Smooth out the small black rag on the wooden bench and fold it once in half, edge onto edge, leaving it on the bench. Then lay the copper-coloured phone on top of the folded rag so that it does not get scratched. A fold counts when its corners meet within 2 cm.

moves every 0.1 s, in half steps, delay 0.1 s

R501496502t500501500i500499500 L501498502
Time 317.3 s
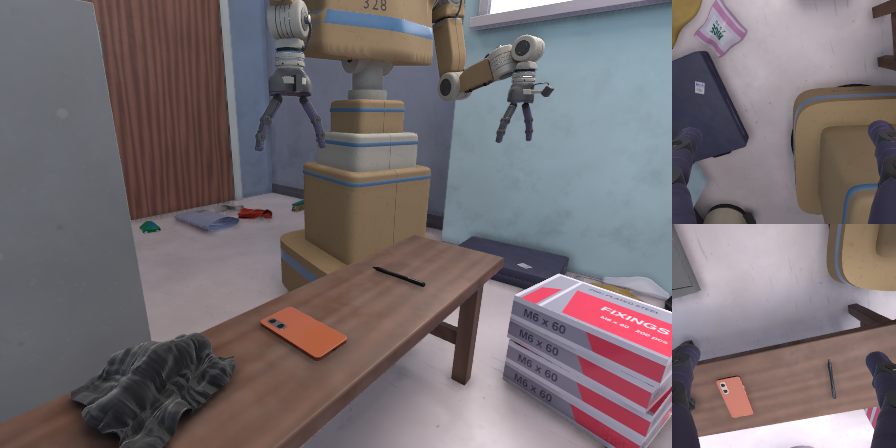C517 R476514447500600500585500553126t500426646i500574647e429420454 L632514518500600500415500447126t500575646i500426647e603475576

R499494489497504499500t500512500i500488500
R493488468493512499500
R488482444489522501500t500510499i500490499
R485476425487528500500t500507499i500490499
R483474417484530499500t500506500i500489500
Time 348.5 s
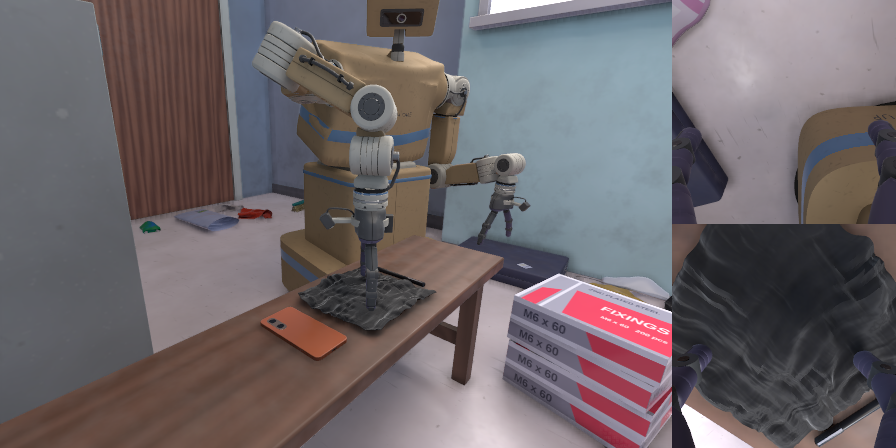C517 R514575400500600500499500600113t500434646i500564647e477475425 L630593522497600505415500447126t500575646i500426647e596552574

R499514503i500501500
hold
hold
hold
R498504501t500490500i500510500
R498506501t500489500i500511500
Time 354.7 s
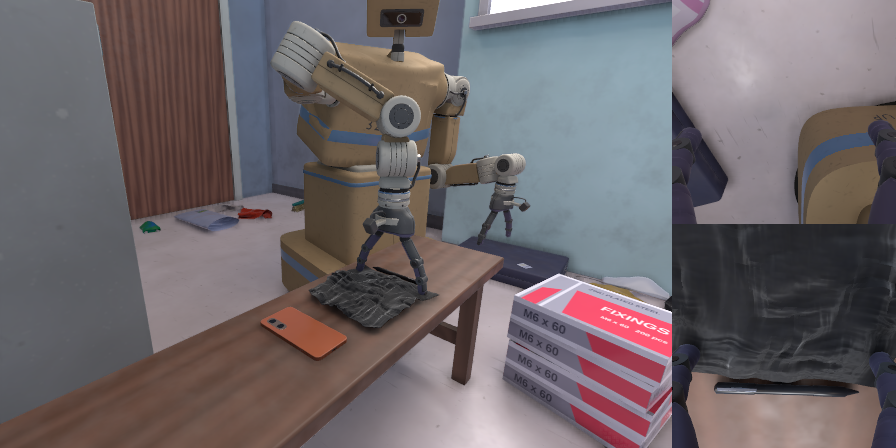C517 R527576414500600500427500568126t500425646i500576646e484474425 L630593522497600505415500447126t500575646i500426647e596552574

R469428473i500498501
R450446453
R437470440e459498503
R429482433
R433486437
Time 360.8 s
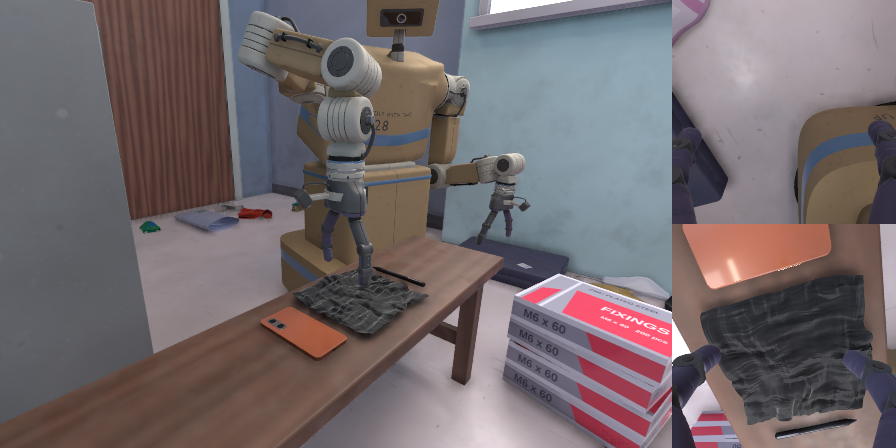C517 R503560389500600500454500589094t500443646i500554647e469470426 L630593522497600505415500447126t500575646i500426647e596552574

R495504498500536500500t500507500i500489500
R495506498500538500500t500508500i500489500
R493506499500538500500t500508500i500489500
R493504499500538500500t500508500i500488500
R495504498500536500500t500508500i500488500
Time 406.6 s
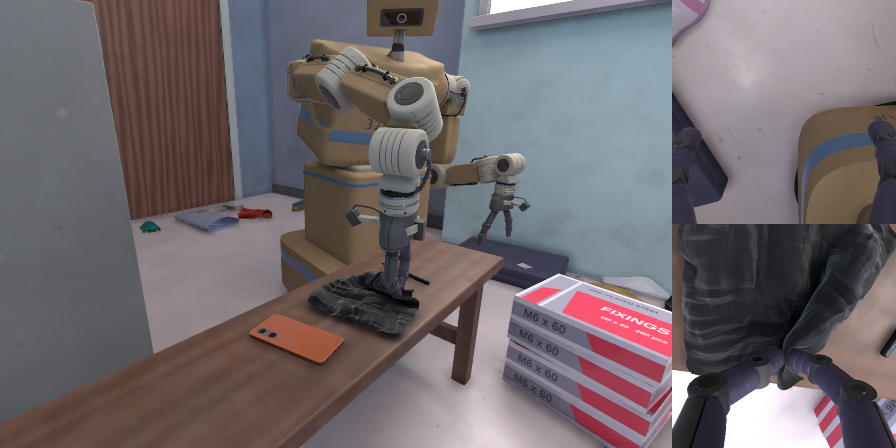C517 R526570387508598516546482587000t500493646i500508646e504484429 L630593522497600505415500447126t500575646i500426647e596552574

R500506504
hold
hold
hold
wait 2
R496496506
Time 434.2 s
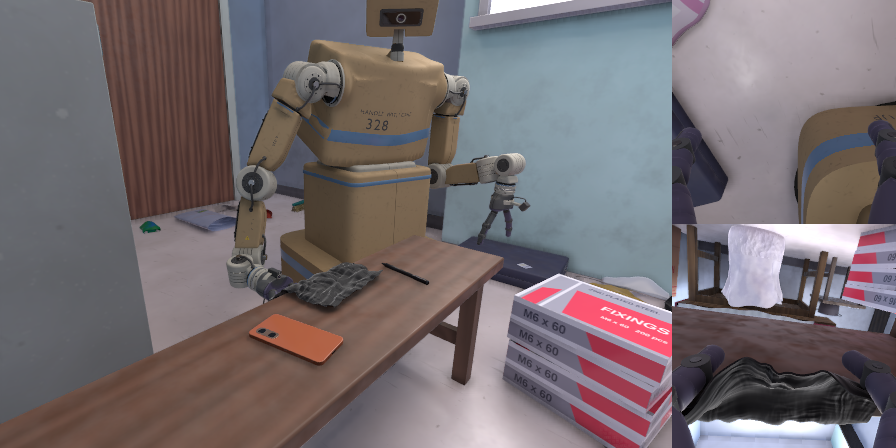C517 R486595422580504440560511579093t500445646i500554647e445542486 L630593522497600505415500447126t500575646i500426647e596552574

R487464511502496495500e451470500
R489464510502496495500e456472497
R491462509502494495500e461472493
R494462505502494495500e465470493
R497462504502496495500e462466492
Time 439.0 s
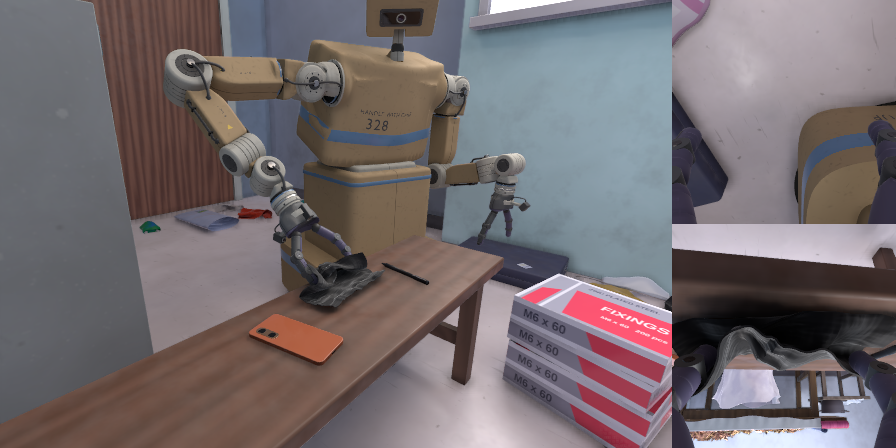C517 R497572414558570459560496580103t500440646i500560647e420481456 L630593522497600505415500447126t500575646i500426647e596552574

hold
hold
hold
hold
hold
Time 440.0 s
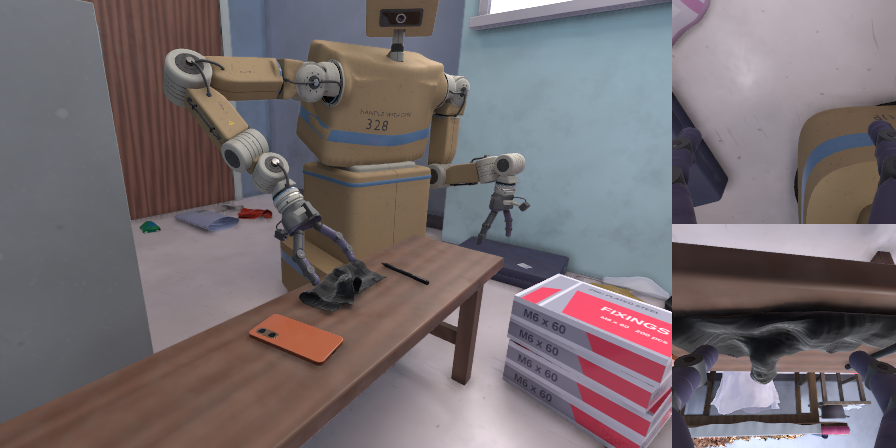C517 R499571413555575462560496580103t500440646i500560647e420481456 L630593522497600505415500447126t500575646i500426647e596552574

R515460481520498535500
R517462476520498535500e559600453
R521470476521498534500e590584429
R527476478520496530500e604540417
R529482481519496529500e598490420
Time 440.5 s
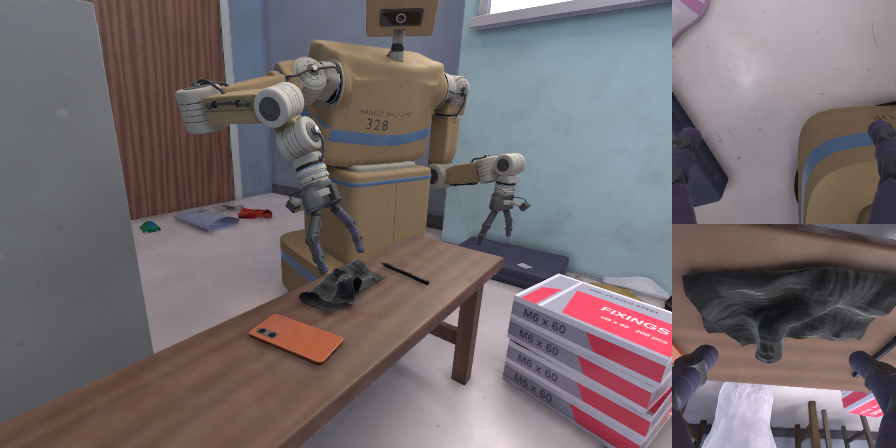C517 R503563408533592477559499581103t500440646i500560647e430496447 L630593522497600505415500447126t500575646i500426647e596552574

R530486479521496528500e598450422
R531488473521496530500e607430429
R530490467520496530500e619426438
R529490468518498531500e628432452
R522488473512498525500e611448467
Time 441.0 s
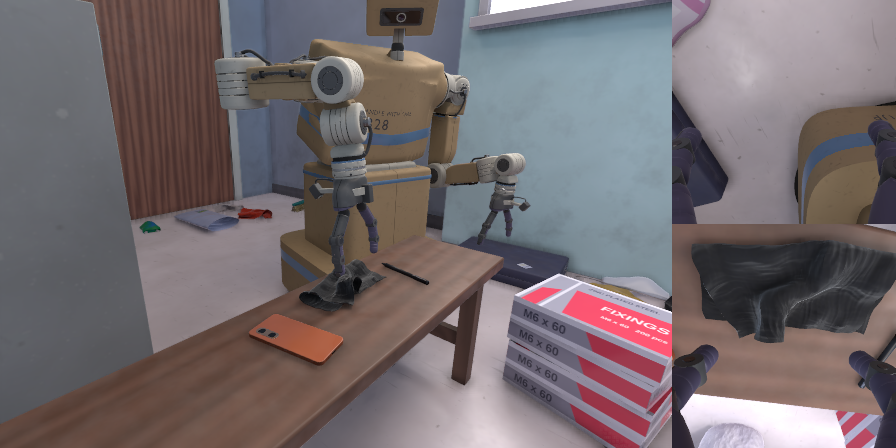C517 R510562402509599496556499583103t500440646i500560647e456485430 L630593522497600505415500447126t500575646i500426647e596551574

R513490485507500514500e565472488
hold
R498496501
hold
hold
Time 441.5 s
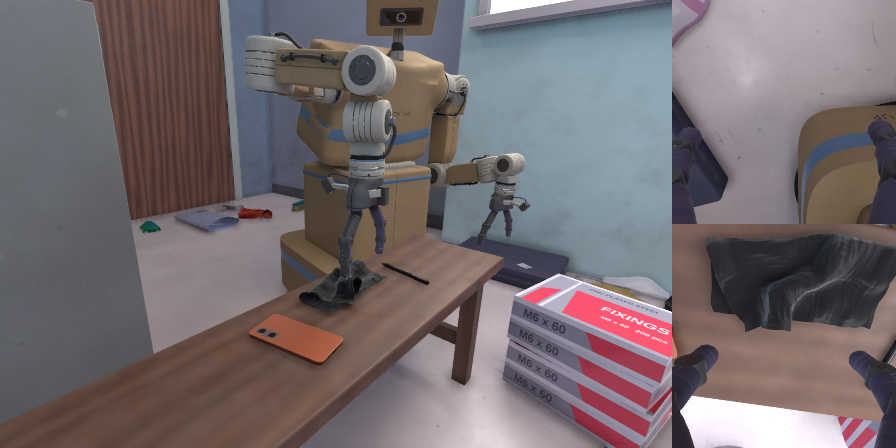C517 R512560399500600501556499583103t500440646i500560647e469478426 L630593522497600505415500447126t500575646i500426647e596551574

hold
hold
R500496504
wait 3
R497514513498488501500t500505500i500495500
R496532522498476501500e494506501
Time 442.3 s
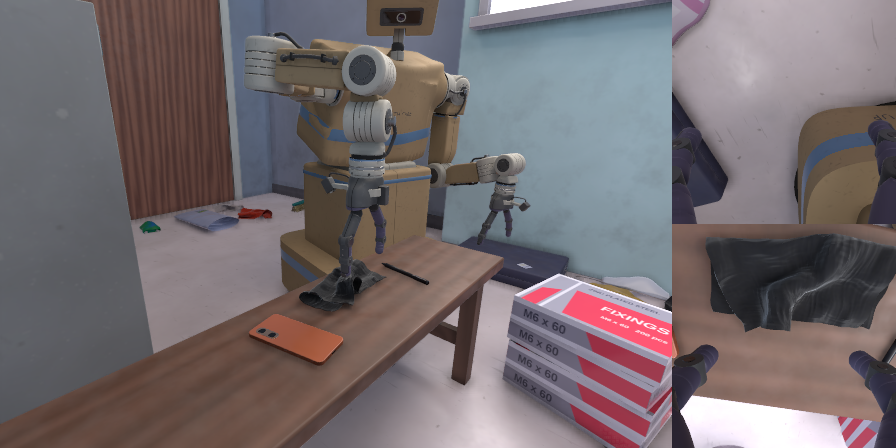C517 R512560399500600501556500583103t500440646i500560647e469478426 L630593522497600505415500447126t500575646i500426647e596551574

R493546526500474500500e494506501
R494546519502480499500t500505501i500492501e500506500
R496542511t500501500i500499500e504514500
R500536504501496497500t500504500i500490500e508518498
R501524502501500497500t500498499i500502499
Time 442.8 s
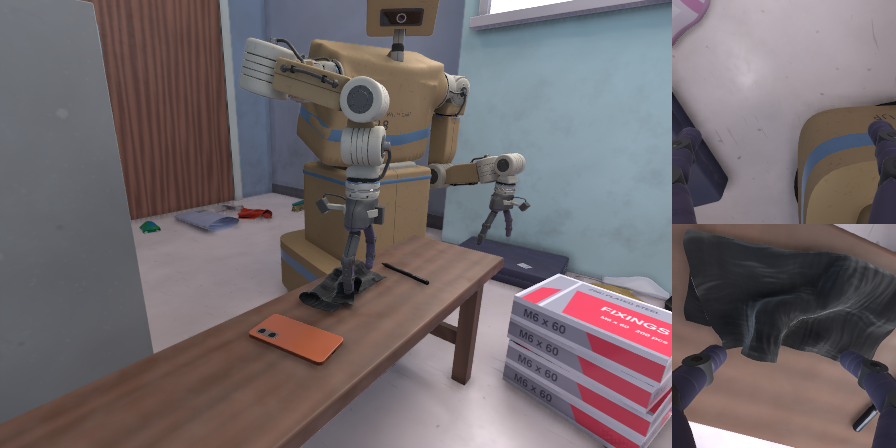C517 R511571404500600501541499591089t500447647i500552647e468480426 L630593522497600505415500447126t500575646i500426647e596552574

R499518503502500499500
R499514503
R500512500
R500506500
R501500502
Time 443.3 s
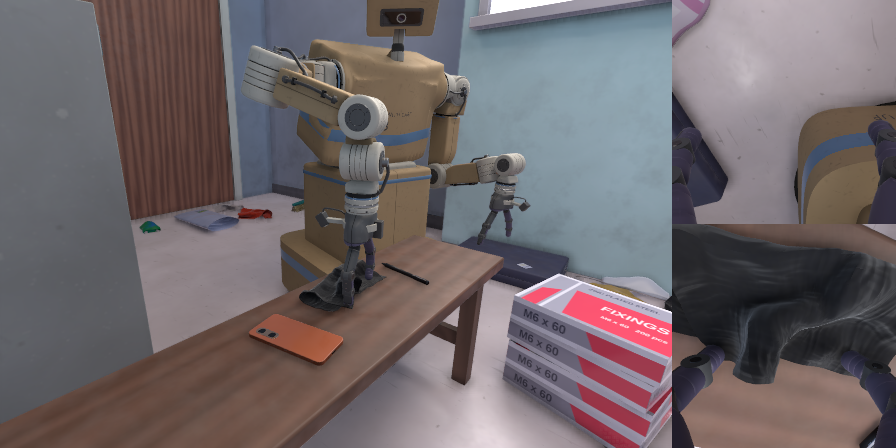C517 R511577404500600502541498591092t500445646i500554646e469483426 L630593522497600505415500447126t500575646i500426647e596552574

hold
hold
R497502499502502499500t500489500i500512500
R493502495501506497500t500483500i500521499
R490502494499508498500t500483499i500522498
R490502494500508500500t500491499i500511499
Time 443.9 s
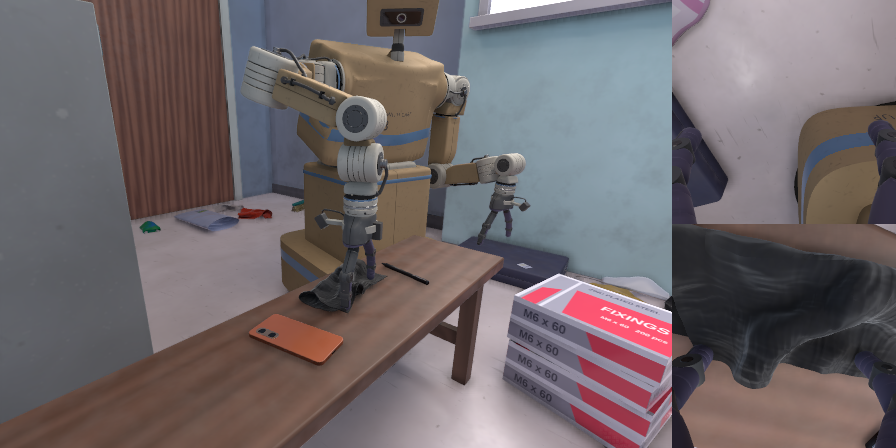C517 R510577403501600501544499590126t500430646i500573646e468483426 L630593522497600505415500447126t500575646i500426647e596551574

R488502495503510501500t500496500i500500501
R489500496502510499500t500499500i500495501
R490500498502510499500t500501501i500495501
R491500500502508499500t500503501i500496501
R494500501t500504502i500496501
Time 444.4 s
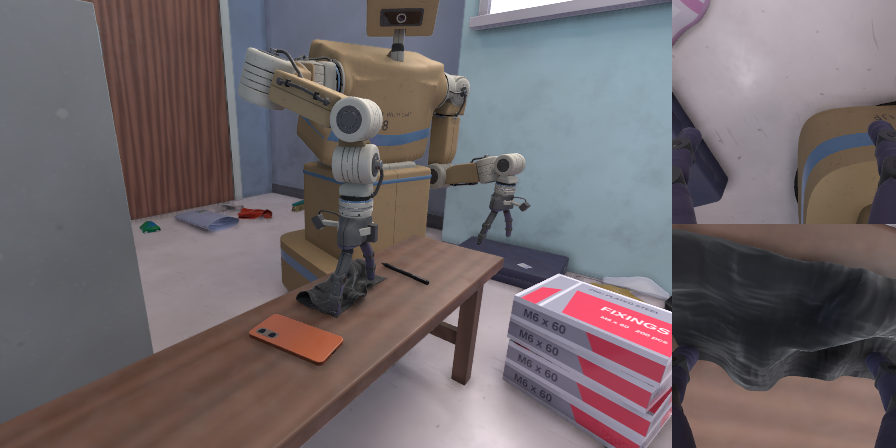C517 R508578401501600501550499586126t500425645i500573646e467483426 L630593522497600505415500447126t500575646i500426647e596552574

Rt500504502
Rt500504502
Ri500497501
Rt500505501
R497492504
R496478502
R498462501501500502500t500504502i500499501
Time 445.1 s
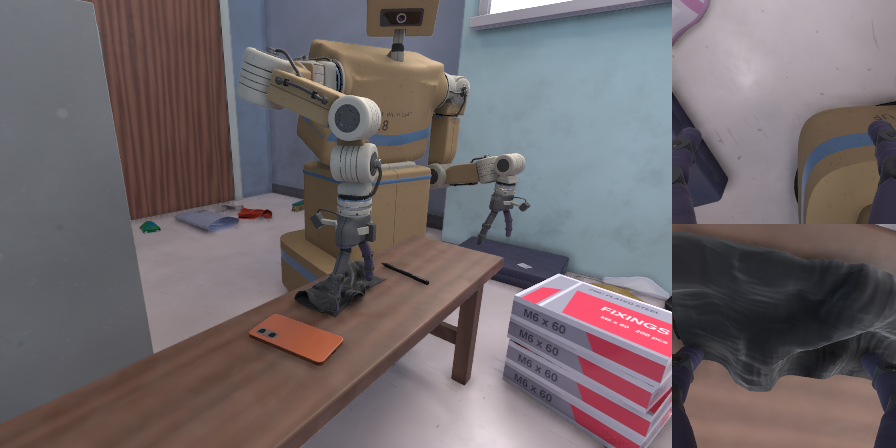C517 R508577401501600501551499586123t500430646i500569647e467483426 L630593522497600505415500447126t500575646i500426647e596552574

R499450503t500499500i500501500e502466499
R496446509499504503500i500502500e496454502
R487448515500510500500t500497499e486460503
R484454521500514500500e480466505
R483460524500516500500e482468504
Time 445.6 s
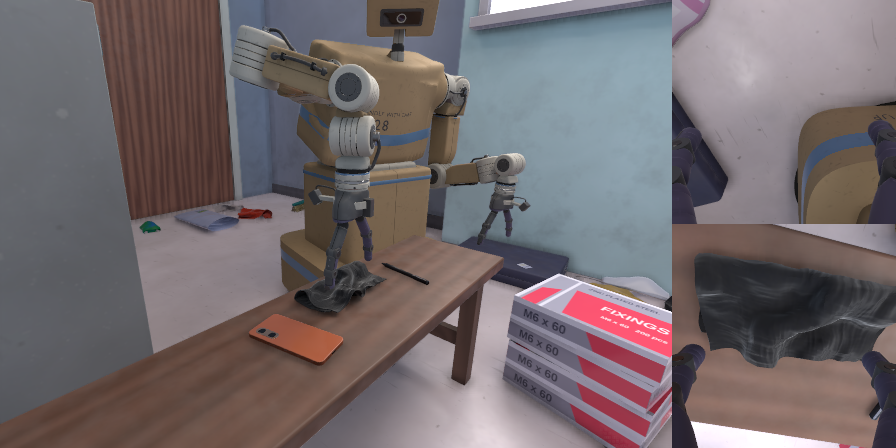C517 R505564403500600501556499583126t500429646i500571647e463473427 L630593522497600505415500447126t500575646i500426647e596552574

R487472520501512502500e491476504
R495486512
hold
hold
R500498500500498500500
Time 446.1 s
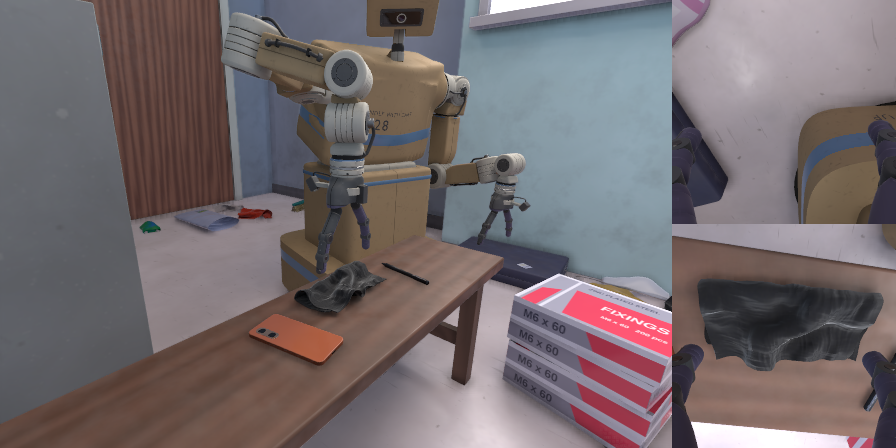C517 R504561406500600501560499580126t500428646i500571647e461470428 L630593522497600505415500447126t500575646i500426647e596552574

R508512489499486498500
R515528481499474498500
R517540480498472501500
R514542484498478501500
R509542491497486499500
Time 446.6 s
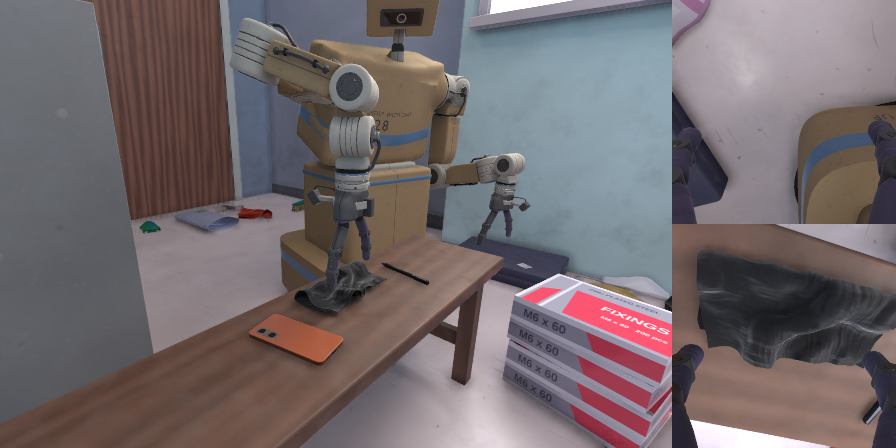C517 R507568402500600501547499588126t500428646i500571647e465472427 L630593522497600505415500447126t500575646i500426647e596552574

R504536498
R501526502
R499518503
R499514503
R498512501
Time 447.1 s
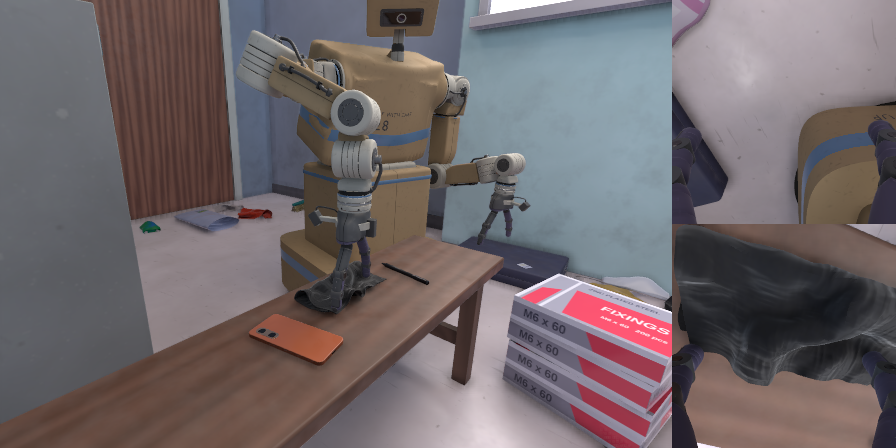C517 R507576402500600500543500590126t500428646i500571647e468477426 L630593522497600505415500447126t500575646i500426647e596552574

R500506500
hold
Ri500499500
hold
Rt500497500i500502500
R499500503500504500500
R496502502501506502500i500502500
R495502503501508502500t500499500
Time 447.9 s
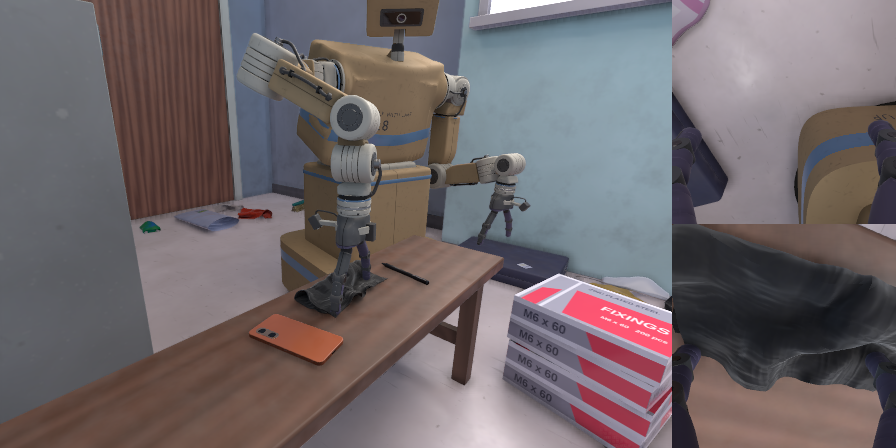C517 R507577401501600500544500590126t500425646i500574646e468479426 L630593522497600505415500447126t500575646i500426647e596552574

R493502504500510500500
R491502504500510500500i500500501
R493500504500510500500t500502501
R494500505500508500500t500503501
R496500504500506500500i500498501
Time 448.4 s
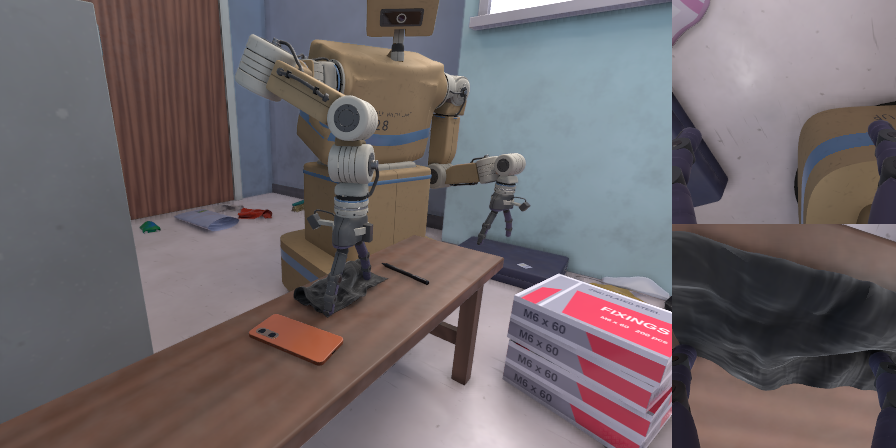C517 R506578401500600500551500586126t500423645i500576646e467479426 L630593522497600505415500447126t500575646i500426647e596552574

R497488504t500503501i500497501
R497474504t500503501
R499458503498502501500
R500448504t500499500
R496448509501506502500t500499500i500500499e496472502
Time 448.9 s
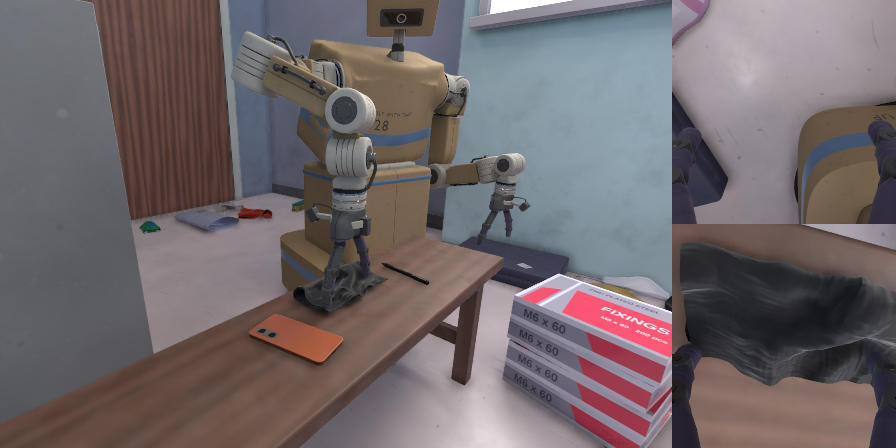C517 R505573402500600500553500585126t500427646i500574647e465477427 L630593522497600505415500447126t500575646i500426647e596552574

R493450513501510502500e491472504
R492454515500512500500e487478504
R492460515500510500500i500501500
R496474509500506500500
hold
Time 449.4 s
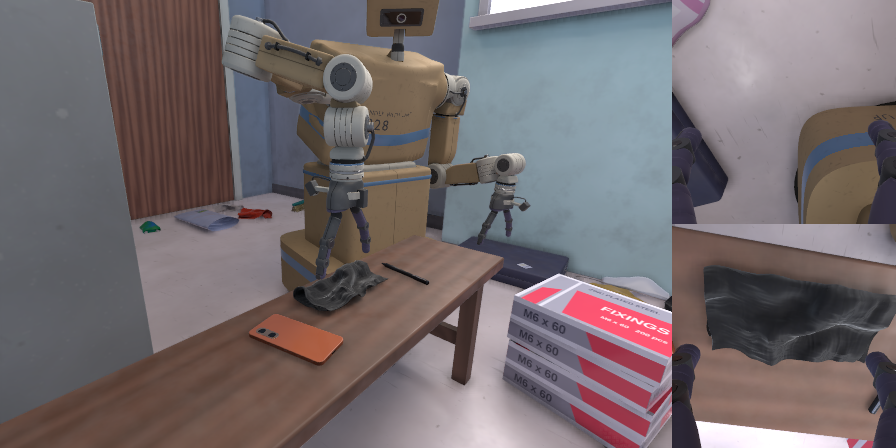C517 R504562405500600500559500580126t500425646i500574646e461471428 L630593522497600505415500447126t500575646i500426647e596551574

R499496503
hold
hold
R508512498500502500500
R515530495500506500500
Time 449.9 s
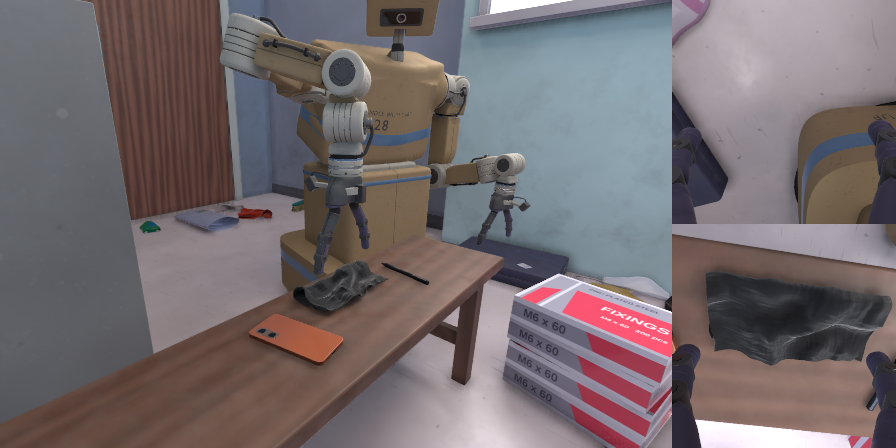C517 R503561405500600500560500580126t500425646i500574647e460470428 L630593522497600505415500447126t500575646i500426647e596552574

R519540493500506500500
R515538495500504500500
R506534499
R497530504500502500500
R493522508
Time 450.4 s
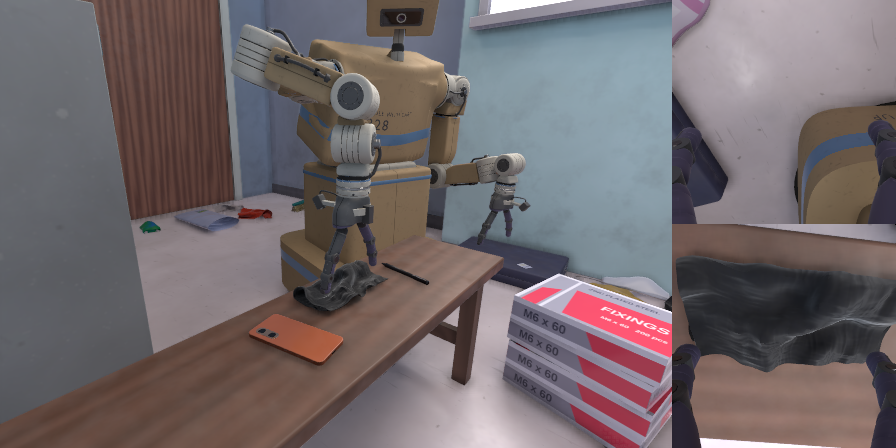C517 R507571404500600501563500578126t500425646i500574647e465476427 L630593522497600505415500447126t500575646i500426647e596552574

R489514510499502498500
R487506513499502498500
R487500515500504500500
R487496515500504500500
R487496515
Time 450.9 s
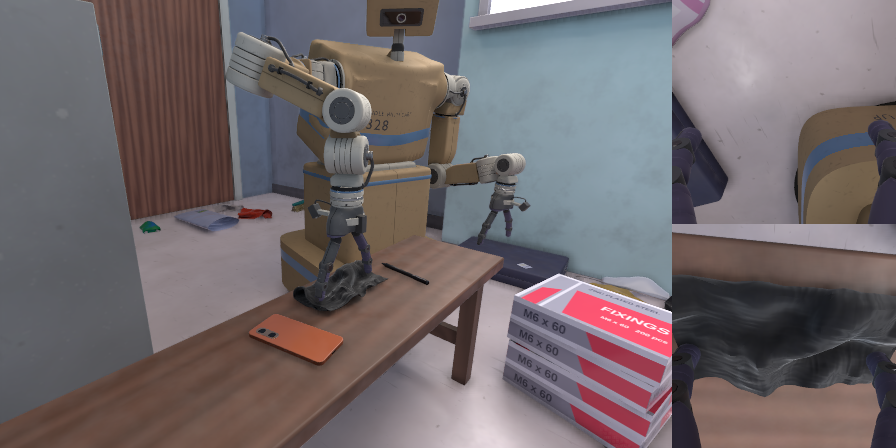C517 R504575406500600500565499576126t500425646i500574647e462478427 L630593522497600505415500447126t500575646i500426647e596551574

R485496514500502500500
R487496513500504500500
hold
R497496504
hold
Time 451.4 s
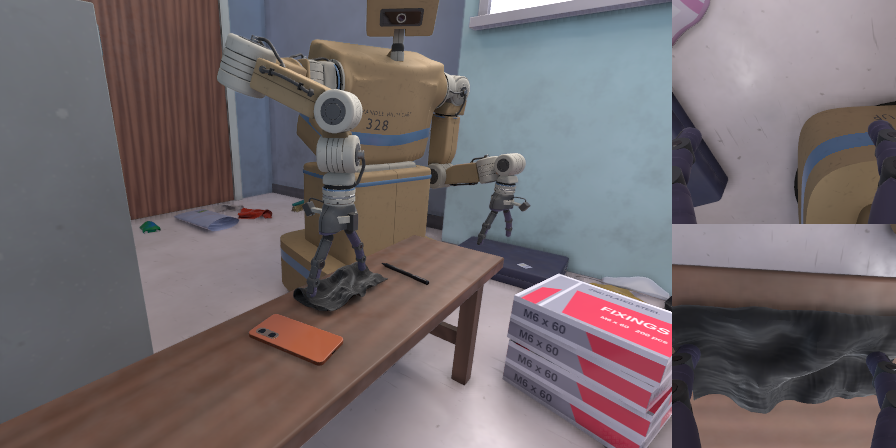C517 R501574409501600500567499574126t500425646i500574647e458478428 L630593522497600505415500447126t500575646i500426647e596551574

hold
R496498504
R493498508500502500500
R489498510
R489496510502502499500
R489498510502504499500
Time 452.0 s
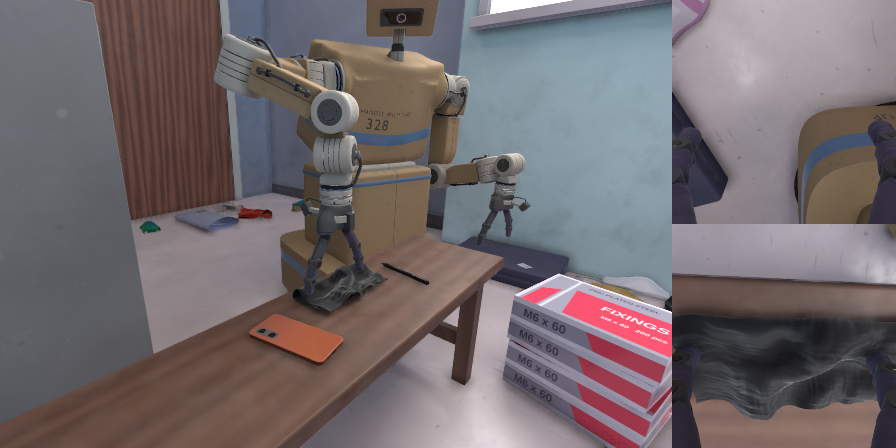C517 R499575410501600501568499574126t500425646i500574647e456478429 L630593522497600505415500447126t500575646i500426647e596551574

R492498511
R495498507
hold
hold
hold
R496496504498502501500
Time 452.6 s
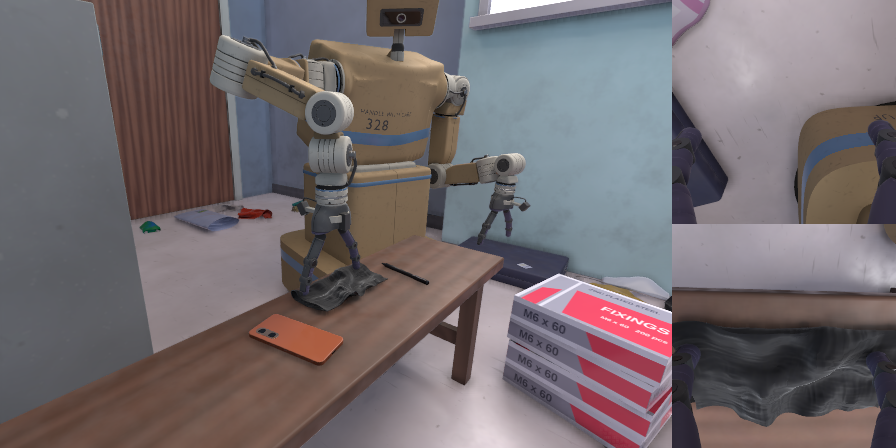C517 R498575411501600502569498573126t500425646i500574647e455478430 L630593522497600505415500447126t500575646i500426647e596551574

R493492508498504501500
R495480507
R499468503e500482500
R503458496e503474501
R508456489
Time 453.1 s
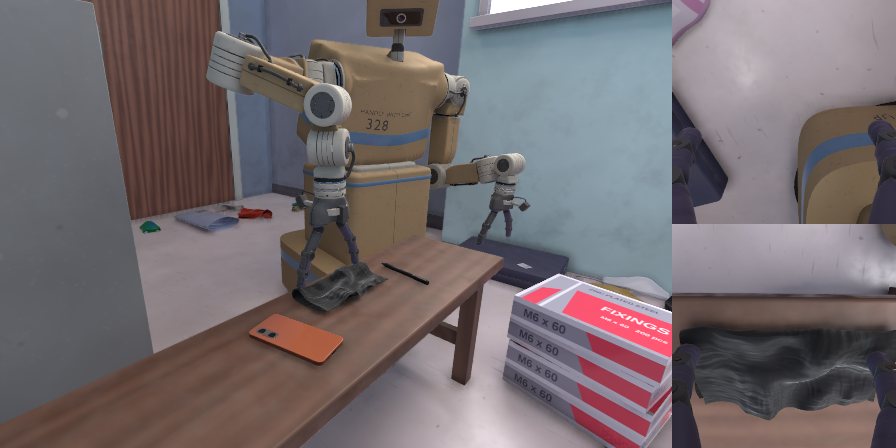C517 R497571412501600501570499571126t500425646i500574647e453477430 L630593522497600505415500447126t500575646i500426647e596552574

R516456479
R522458469499500503500
R525458465
R522464471
R513478485498500501500
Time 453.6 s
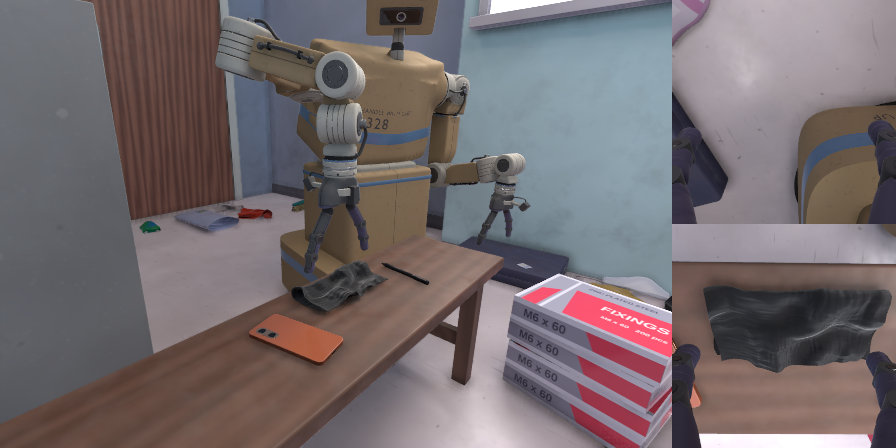C517 R501561405500600500570500571126t500425646i500574647e458471429 L630593522497600505415500447126t500575646i500426647e596551574

hold
hold
hold
Rt500498499i500502499
Rt500491495i500509496
Rt500481488i500519489
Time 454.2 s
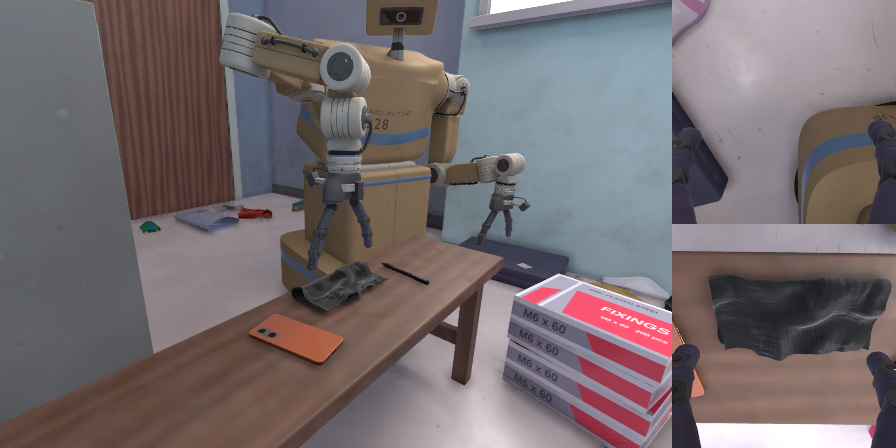C517 R503559404500600500570500571126t500424646i500575646e460470429 L630593522497600505415500447126t500575646i500426647e596551574

Rt500477483i500524485
Rt500481485i500520486
Rt500490491
Rt500497496
Rt500500499
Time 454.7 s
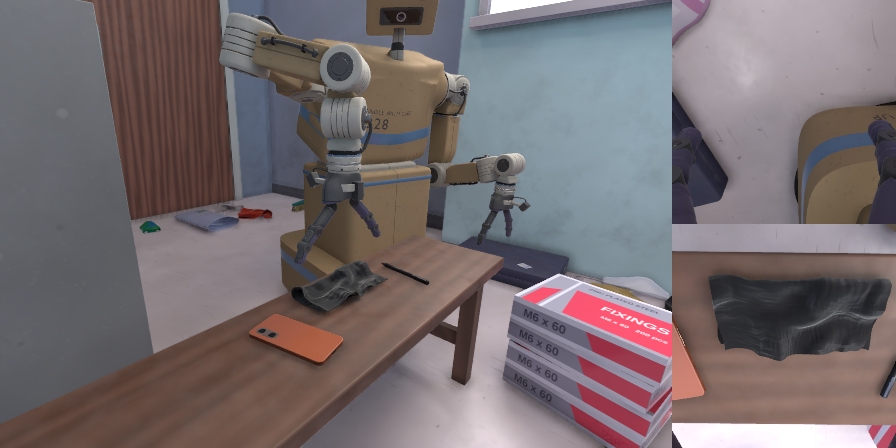C517 R503559404500600500570500571126t500398626i500602629e460470429 L630593522497600505415500447126t500575646i500426647e596551574

hold
R496498493500508500500t500512510i500487508 Le504512494
R488498481497522499500e501502497
R482500469496534500500t500512510e504498498
R482496464495538498500i500491505e503494501
R483502466496538500500t500506504i500493505e506506499
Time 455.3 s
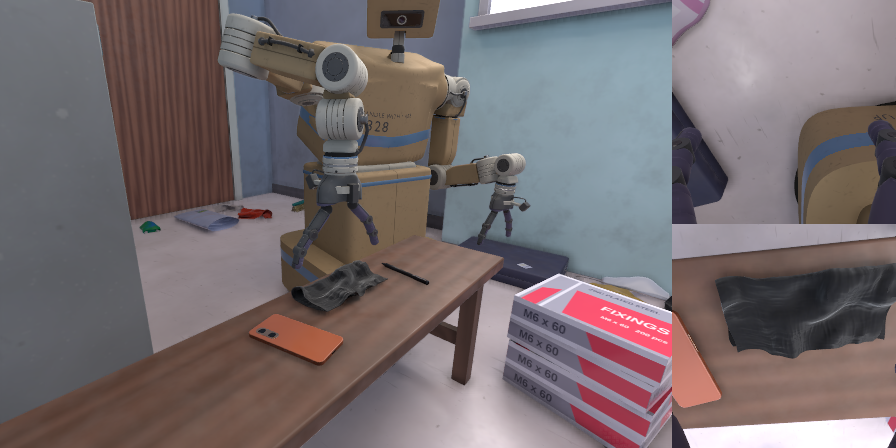C517 R501560400500600498579501561126t500410636i500590637e459470429 L630593522497600505415500447126t500575646i500426647e596552574

R481502467496538500500t500505503
R480502465494540501500t500504502i500496502
R480500465493538499500t500510505i500487505
R483500466496538500500t500500501i500499500
R483500466496538500500t500498499
